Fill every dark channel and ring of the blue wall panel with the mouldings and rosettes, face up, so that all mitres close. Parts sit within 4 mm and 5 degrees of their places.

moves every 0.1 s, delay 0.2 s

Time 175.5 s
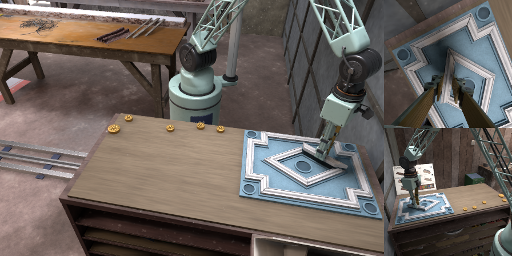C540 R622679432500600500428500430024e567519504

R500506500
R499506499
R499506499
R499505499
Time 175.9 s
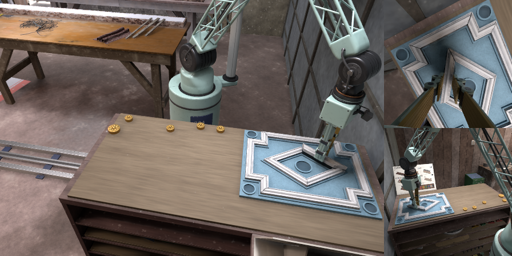C540 R622680432499600500428500430024e568519503

R500505499
R500505499
R500506500
hold
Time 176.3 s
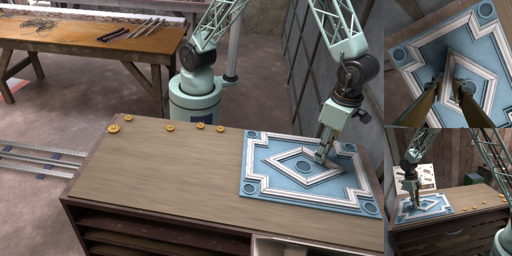C540 R622683432500600500428500430024e569520502

hold
R500500500
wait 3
R500500500500500500534
hold
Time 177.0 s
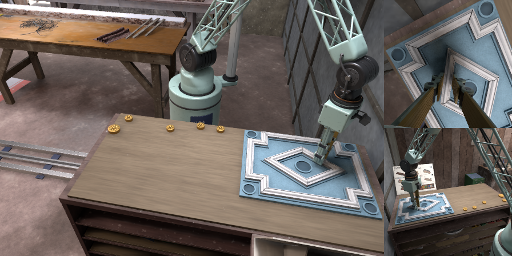C540 R622684432500600500428500430024e569521501

hold
hold
hold
hold
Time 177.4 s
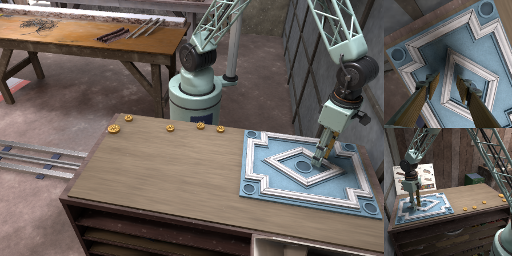C540 R622684432500600500428500430058e569521501

hold
R500496500
R500491500
R496482501
R491476502
R476475505
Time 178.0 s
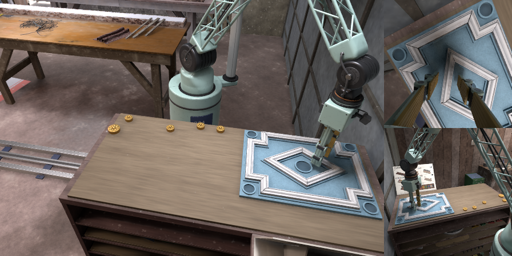C540 R622681432500600500428500430058e567519503

R460481508500501500500
R448489511
R444495513
R443500513501501501500
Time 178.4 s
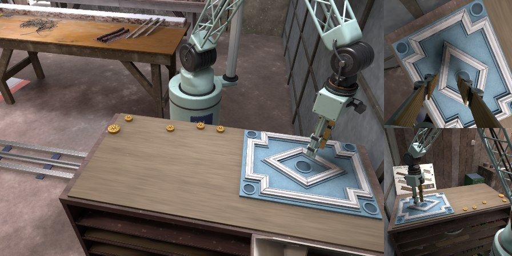C540 R610672434500600499428500431058e556512510

R443500513501502502500
R444500512
R443500512501501502500
R442500512501501502500
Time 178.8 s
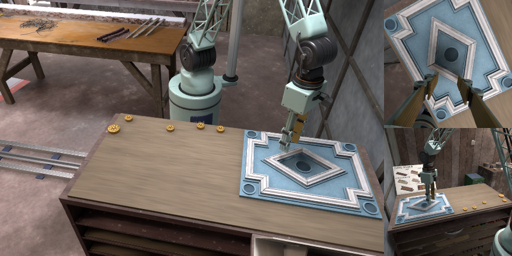C540 R587672440501600499427500432058e543506516

R443500512501502502500
R443500513
R443500512
R443500513500501503500
